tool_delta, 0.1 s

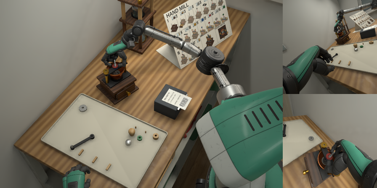R -128 1003 967, -3 97 -22, -99 0 11, 16, tips 17 25 107, 17 69 108, 6 44 74, -9 40 65, -21 39 59. L -201 1036 453, 13 83 54, 20 51 -84, 16, tips 15 -32 124, 21 -62 125, 4 -62 125, -13 -63 122, -28 -65 109. Base. Camera 2004, -1 78 63, 100 1 0

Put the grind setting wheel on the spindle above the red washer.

R504500488500500500501t500500500i500500500m500500500r500500501l500500500 L500500500500500500501t500500500i500500500m500499500r500499500l500501500 B500500500
